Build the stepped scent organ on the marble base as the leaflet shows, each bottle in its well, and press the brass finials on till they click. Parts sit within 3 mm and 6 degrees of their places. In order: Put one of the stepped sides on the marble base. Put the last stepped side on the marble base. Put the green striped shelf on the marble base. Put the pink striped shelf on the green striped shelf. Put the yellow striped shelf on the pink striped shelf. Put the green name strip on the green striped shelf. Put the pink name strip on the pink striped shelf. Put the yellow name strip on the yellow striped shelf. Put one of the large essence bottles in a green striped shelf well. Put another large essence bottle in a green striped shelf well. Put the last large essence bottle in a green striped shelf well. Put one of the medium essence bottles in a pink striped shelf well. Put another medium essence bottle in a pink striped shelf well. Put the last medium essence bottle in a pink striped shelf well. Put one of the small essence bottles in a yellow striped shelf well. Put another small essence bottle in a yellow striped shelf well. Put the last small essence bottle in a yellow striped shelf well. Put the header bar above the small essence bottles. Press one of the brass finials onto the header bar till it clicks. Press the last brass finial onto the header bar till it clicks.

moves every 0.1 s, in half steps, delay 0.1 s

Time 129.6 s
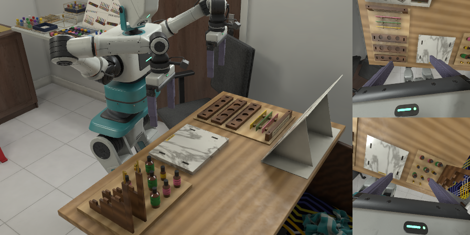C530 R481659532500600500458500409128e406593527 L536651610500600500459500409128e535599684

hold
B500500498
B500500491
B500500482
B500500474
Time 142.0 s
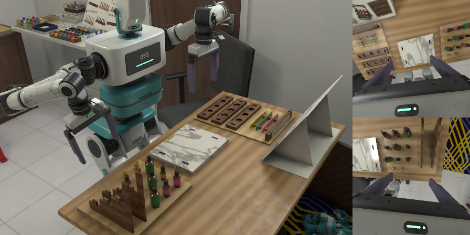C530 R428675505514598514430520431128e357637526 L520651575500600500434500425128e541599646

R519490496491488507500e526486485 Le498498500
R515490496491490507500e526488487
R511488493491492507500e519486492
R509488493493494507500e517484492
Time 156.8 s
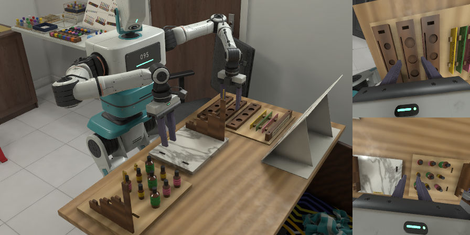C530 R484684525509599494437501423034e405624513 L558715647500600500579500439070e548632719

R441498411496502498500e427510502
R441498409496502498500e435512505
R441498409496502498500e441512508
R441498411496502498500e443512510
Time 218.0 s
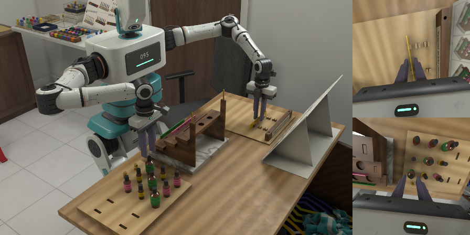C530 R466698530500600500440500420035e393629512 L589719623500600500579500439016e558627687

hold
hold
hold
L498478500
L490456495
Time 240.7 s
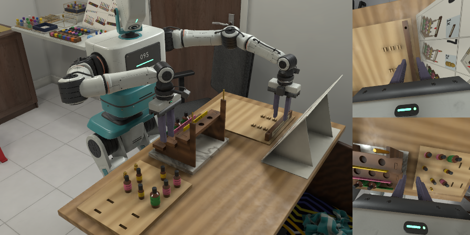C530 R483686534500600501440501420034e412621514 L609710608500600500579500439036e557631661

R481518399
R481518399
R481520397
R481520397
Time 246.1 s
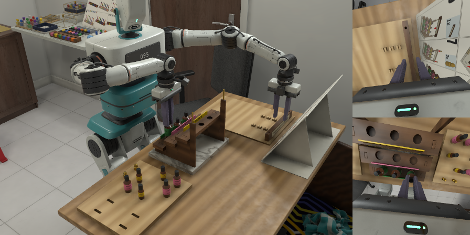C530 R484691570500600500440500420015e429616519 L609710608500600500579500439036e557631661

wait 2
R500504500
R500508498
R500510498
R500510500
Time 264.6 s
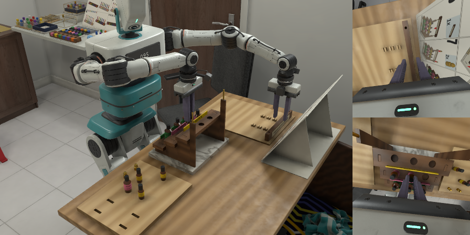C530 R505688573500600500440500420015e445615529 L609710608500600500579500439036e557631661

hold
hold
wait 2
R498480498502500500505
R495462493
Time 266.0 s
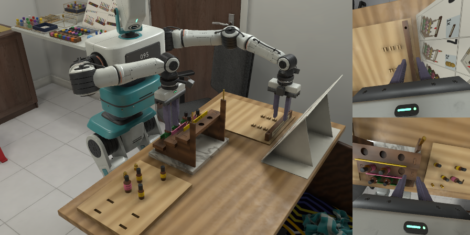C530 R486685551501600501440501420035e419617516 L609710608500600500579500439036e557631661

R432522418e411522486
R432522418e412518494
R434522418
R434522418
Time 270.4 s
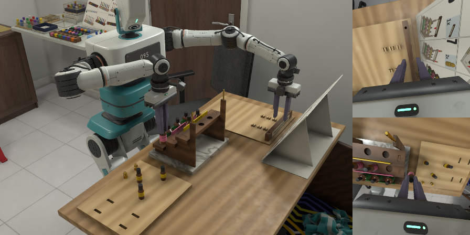C530 R481681544499600500440499420015e413615515 L609710608500600501579500439036e557631661

R559500569e576490526
R548512556e562496525
R527520533
R509520511
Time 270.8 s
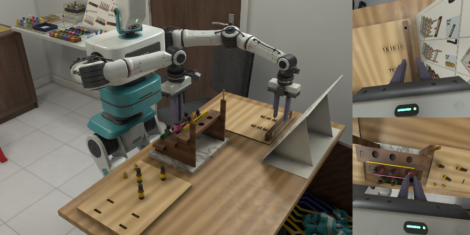C530 R495680560499600500440499420015e430612521 L609710608500600500579500439036e557631661

R502514500
hold
R500500500
hold
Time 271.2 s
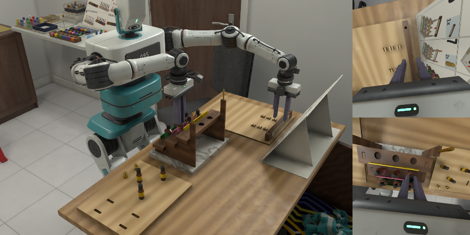C530 R496683561500600500440500420015e432614522 L609710608500600500579500439036e557631661

hold
R498504500
R500510500
R500512500
R500512500
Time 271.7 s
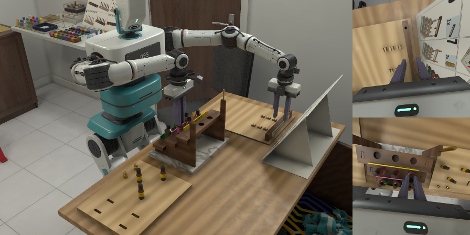C530 R496685561500600500440500420015e432614521 L609710608500600500579500439036e557631661

R500514500
R500516500
R500510500
hold
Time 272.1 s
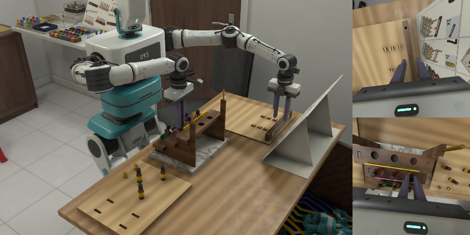C530 R496688561500600500440500420015e432616521 L609710608500600500579500439036e557631661

hold
R500502500500500500515
hold
hold
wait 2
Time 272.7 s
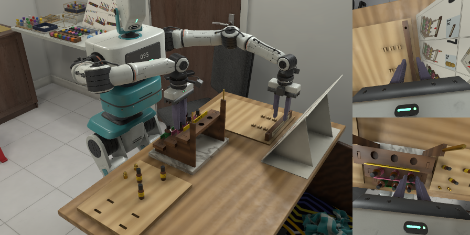C530 R496688561500600500440500420030e433616521 L609710608500600500579500439036e557631661

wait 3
R500482500500500500505
R498464496
R490464479
R482476458
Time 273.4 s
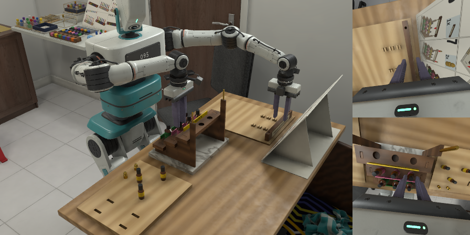C530 R496684561500600500440500420030e432614521 L609710608500600500579500439036e557631661

R475492435
R469504418e440508477
R463516412
R463524412
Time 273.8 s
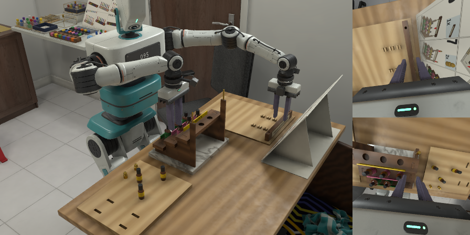C530 R490682547500600500440500420035e421615517 L609710608500600500579500439036e557631661

R465532414
R467540416
R473554431
R480568447
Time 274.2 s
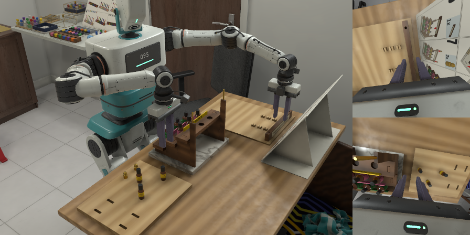C530 R482688528500600500440500420035e408621513 L609710608500600500579500439036e557631661

R487562468e485524494
R494546483e492514497
R497524494e498504500
R498508498
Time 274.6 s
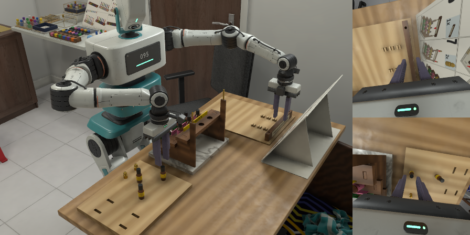C530 R479701520500600500440500420035e405627512 L609710608500600500579500439036e557631661

hold
hold
hold
R502516500
R502532500
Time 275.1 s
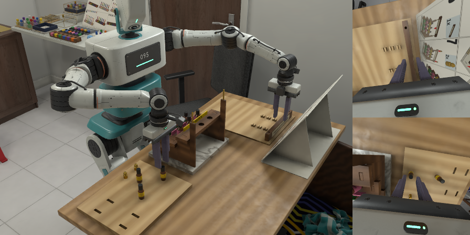C530 R479702520500600500440500420035e404627512 L609710608500600500579500439036e557631661

R502534500
R502526500
R500514502
R500504500
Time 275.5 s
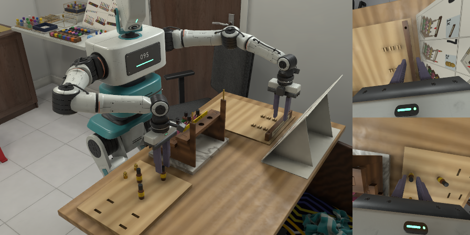C530 R479709520500600500440500420035e405630512 L609710608500600500579500439036e557631661

hold
R500500500500500500465
hold
hold
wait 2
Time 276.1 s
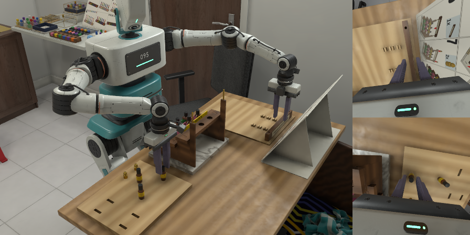C530 R479710520500600500440500420026e405630512 L609710608500600500579500439036e557631661

hold
hold
hold
R502478502
R506452505
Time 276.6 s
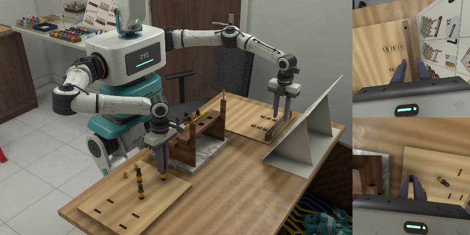C530 R479709520500600500440500420015e405630512 L609710608500600500579500439036e557631661

R513426513
R518410524
R526406535e529454511
R535412544
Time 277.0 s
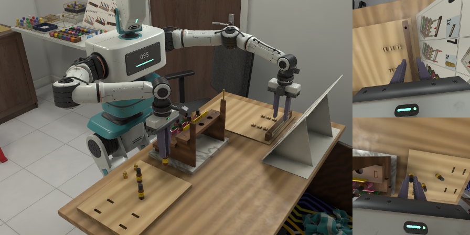C530 R482692524500600500440500420015e407624513 L609710608500600500579500439036e557631661

R544420555
R552430562
R557446569
R560460575e571468534
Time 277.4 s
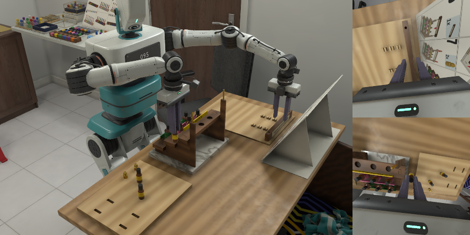C530 R493675536500600500440500420015e419615517 L609710608500600501579500439036e557631661

R564476579e574474538
R566488582e576484542
R568498582e575492546
R570502582e575496552
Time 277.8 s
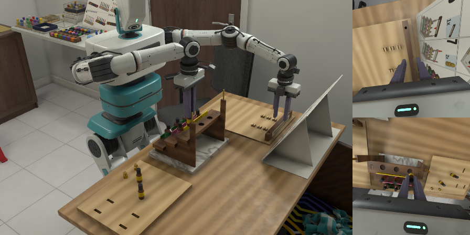C530 R507670554499600500440499420015e436609525 L609710608500600501579500439036e557631661

R568504582e570500556
R562506579e566500559
R551508566
R539512549
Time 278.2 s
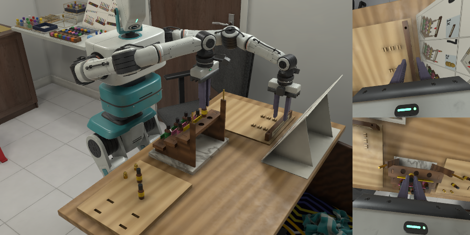C530 R522671572499600500440499420015e453609538 L609710608500600500579500439036e557631661

R525518527
R511520511
hold
R500502500
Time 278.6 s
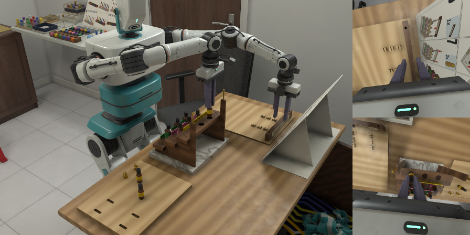C530 R527675577500600500440500420015e459611544 L609710608500600500579500439036e557631661

R500500500
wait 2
R500506500
R500512498
R500514498
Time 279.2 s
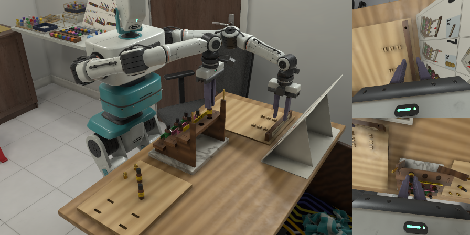C530 R527675577500600500440500420015e459611544 L609710608500600500579500439036e557631661

R500512500
R500514500
R500516500
R500510500
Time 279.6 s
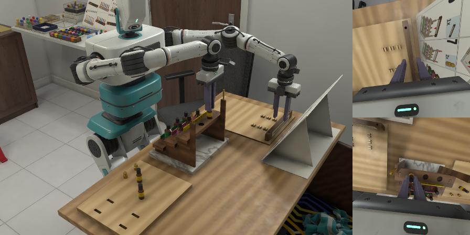C530 R527678577500600500440500420015e459613543 L609710608500600500579500439036e557631661

hold
R500502500
hold
R500502500500500500515
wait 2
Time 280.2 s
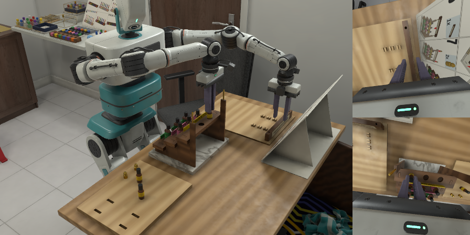C530 R527680577500600500440500420015e459613543 L609710608500600500579500439036e557631661

hold
hold
hold
R500480500500500500505
R496464496
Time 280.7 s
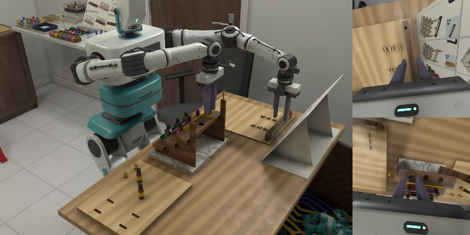C530 R526679577500600500440500420035e460613543 L609710608500600500579500439036e557631661

R482466484
R465480468
R445494452
R432506440e432496438
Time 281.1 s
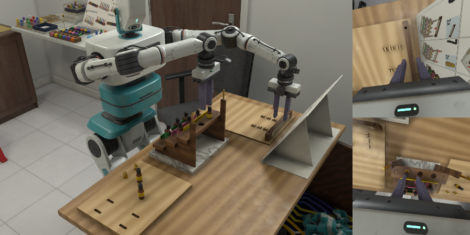C530 R521673572500600500440500420035e455610540 L609710608500600500579500439036e557631661

R427516434e424502437
R425522433e424510441
R425526435e421514447
R427526436
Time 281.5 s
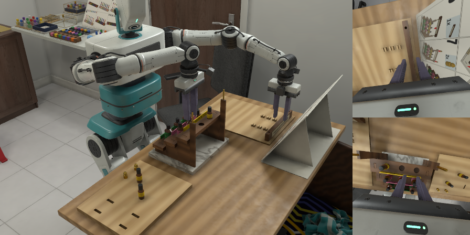C530 R504677558501600500440500420035e439611526 L609710608500600500579500439036e557631661

R427524436
R427526436
R427530436
R429534436e412524476
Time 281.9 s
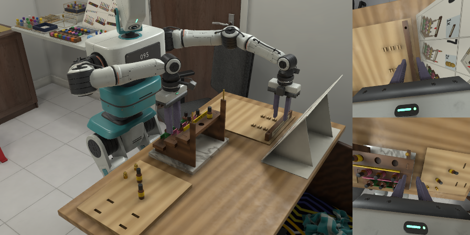C530 R488683543501600500440500420035e420616517 L609710608500600500579500439036e557631661

R428536438e417522485
R430538438e417528489
R430540438e418528495
R432540440
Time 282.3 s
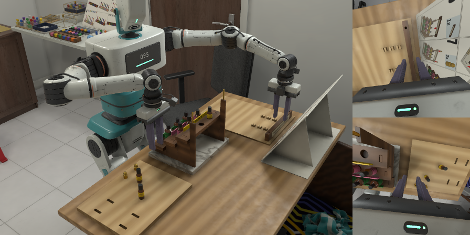C530 R471691530501600500440501420035e400622513 L609710608500600500579500439036e557631661

R439536447
R450532456
R465532468
R478528480
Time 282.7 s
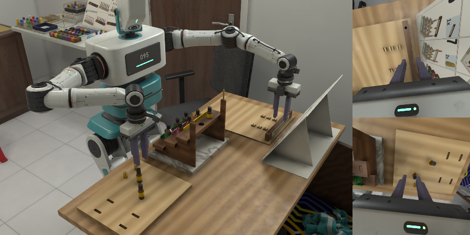C530 R459699519500600500440500420035e385628514 L609710608500600500579500439036e557631661

R489516491
R496506498
hold
hold
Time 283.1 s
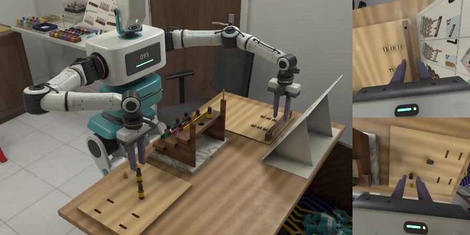C530 R457703517500600500440500420035e382630514 L609710608500600500579500439036e557631661

hold
R500514502
R498530502
R498534502
R500528502
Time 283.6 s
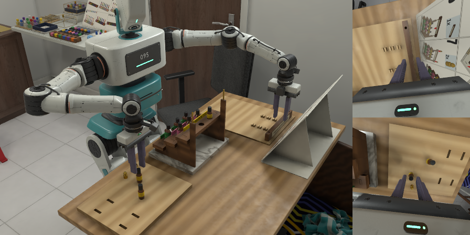C530 R456707517500600500440500420035e382631514 L609710608500600500579500439036e557631661

R502514500
hold
hold
R500500500500500500466
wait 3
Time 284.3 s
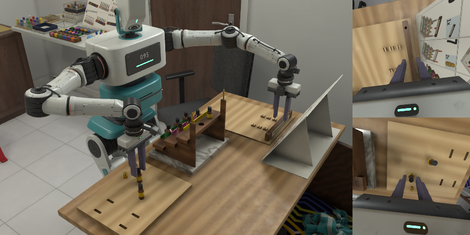C530 R457710517500600500440500420035e382632514 L609710608500600500579500439036e557631661

hold
hold
hold
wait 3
R506482505
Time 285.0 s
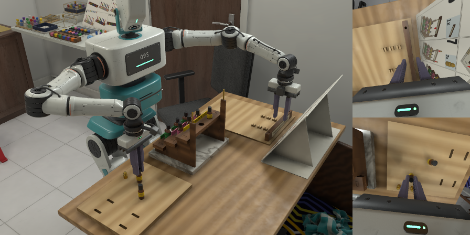C530 R457710517500600500440500420014e382632514 L609710608500600500579500439036e557631661

R515462512
R533446526
R550440540e553466494
R559436547e563462495
